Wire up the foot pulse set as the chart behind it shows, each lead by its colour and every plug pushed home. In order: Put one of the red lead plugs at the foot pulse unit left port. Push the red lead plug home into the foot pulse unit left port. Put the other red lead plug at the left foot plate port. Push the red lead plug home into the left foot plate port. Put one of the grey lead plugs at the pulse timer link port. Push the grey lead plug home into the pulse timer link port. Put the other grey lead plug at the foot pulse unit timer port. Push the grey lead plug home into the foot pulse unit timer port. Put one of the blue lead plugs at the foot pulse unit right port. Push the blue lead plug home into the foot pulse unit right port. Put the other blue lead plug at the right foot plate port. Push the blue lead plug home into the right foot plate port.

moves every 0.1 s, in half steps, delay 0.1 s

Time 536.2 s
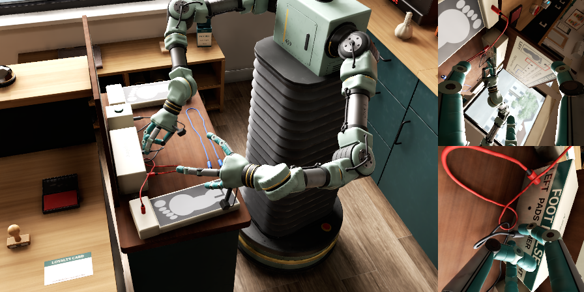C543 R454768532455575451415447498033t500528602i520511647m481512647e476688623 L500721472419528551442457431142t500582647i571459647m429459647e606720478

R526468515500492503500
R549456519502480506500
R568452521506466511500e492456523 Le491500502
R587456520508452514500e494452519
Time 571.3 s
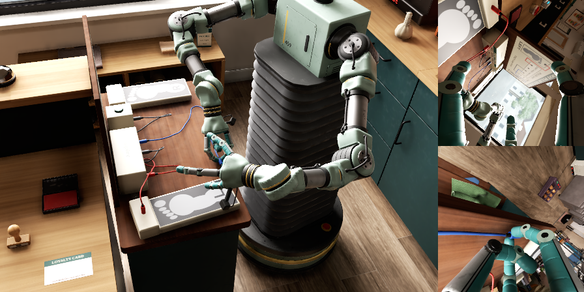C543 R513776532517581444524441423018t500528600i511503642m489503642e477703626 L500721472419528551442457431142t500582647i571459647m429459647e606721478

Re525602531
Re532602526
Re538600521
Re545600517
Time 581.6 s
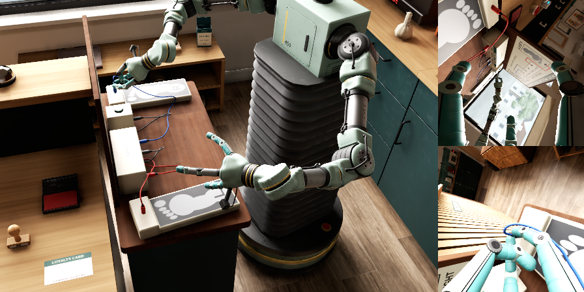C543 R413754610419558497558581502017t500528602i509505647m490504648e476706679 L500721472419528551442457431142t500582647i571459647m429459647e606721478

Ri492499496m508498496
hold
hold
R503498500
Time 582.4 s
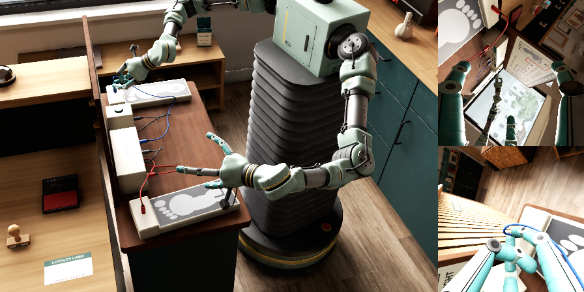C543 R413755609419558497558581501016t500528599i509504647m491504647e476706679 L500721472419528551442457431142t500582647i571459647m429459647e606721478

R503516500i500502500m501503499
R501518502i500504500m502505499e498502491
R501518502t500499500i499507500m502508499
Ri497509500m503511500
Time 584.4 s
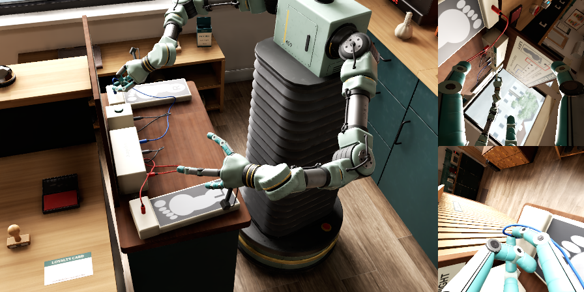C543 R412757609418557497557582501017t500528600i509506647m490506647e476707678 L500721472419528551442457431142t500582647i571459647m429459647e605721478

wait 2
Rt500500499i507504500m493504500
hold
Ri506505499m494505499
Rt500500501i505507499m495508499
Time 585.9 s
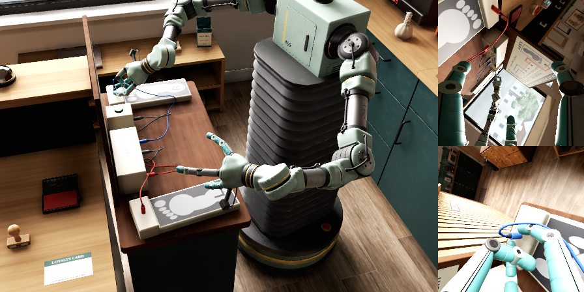C543 R412759609419558497558581502033t500528602i519511646m480511647e477707678 L500721472419528551442458431142t500582647i571459647m429459647e606721478

R536464511500496500500
R556436525499488498500
R569416546500478500500
R573400568500468500500
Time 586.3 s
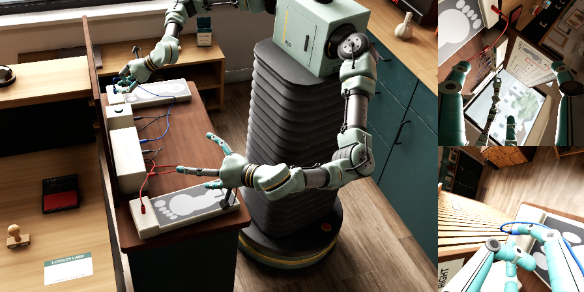C543 R416755610419558496558581503033t500528602i519511646m480511647e477706681 L500721472419528551442458431142t500582647i571459647m429459647e606721478

R571392589500462500500
R560392605499456498500
R552396613499452498500
R541406612500452500500
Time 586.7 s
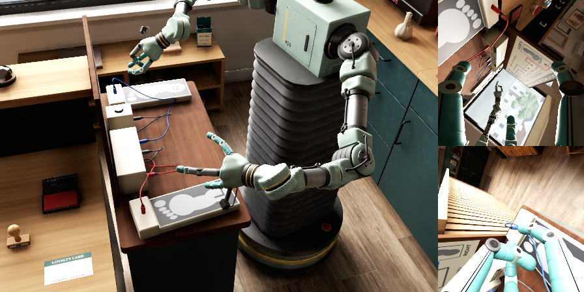C543 R426740622421559481557581513033t500528602i520511646m481511647e485696702 L500720472419528551442457431142t500582647i571459647m429459647e606721478

R532416603500454500500
R522430583498462501500
R513446565498470501500
R507466540
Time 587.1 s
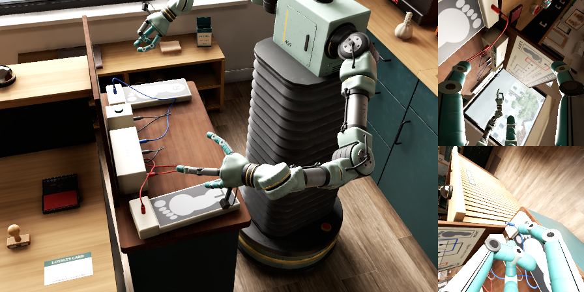C543 R432727638428559463553581527033t500528602i520511646m481511647e503687724 L500720472419528551442457431142t500582647i571459647m429459647e606721478

hold
R503492508
hold
hold
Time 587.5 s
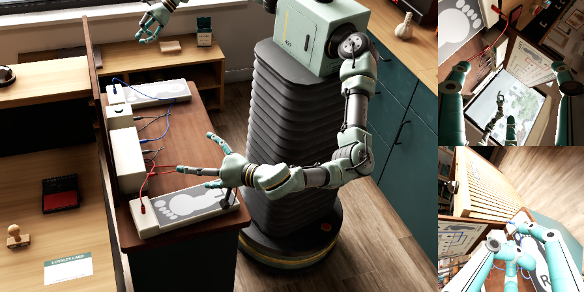C543 R433723642431559457550581531033t500528602i520511646m481511647e509685729 L500721472419528551442458431142t500582647i571459647m429459647e605721478

hold
hold
hold
hold
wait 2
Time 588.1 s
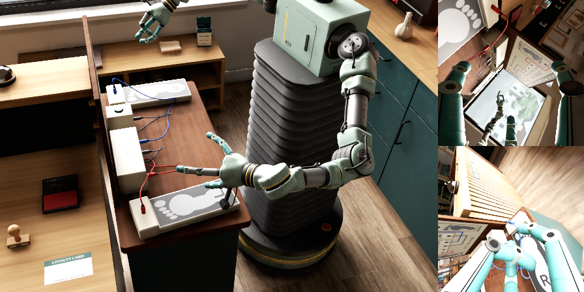C543 R433723642431559457550581531033t500528602i520511646m481511647e509685729 L500721472419528551442457431142t500582647i571459647m429459647e605721478

hold
hold
hold
hold
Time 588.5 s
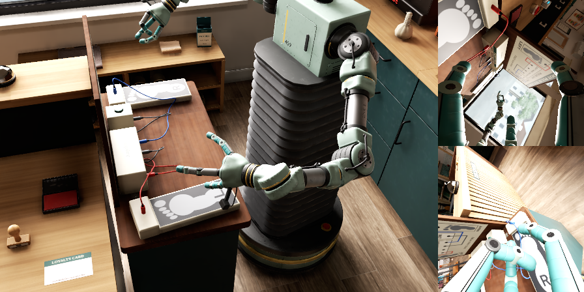C543 R433723642431559457550581531033t500528602i520511646m481511647e509685729 L500721472419528551442457431142t500582647i571459647m429459647e605721478

hold
hold
hold
hold
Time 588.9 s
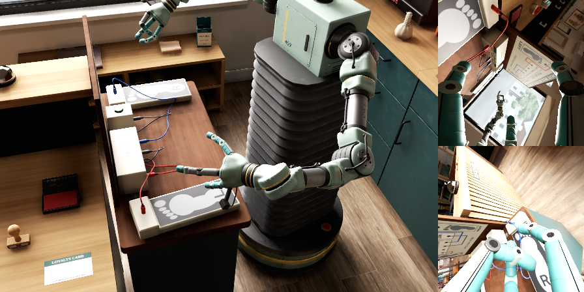C543 R433723642431559457550581531033t500528602i520511646m481511647e509685729 L500721472419528551442457431142t500582647i571459647m429459647e605721478

done
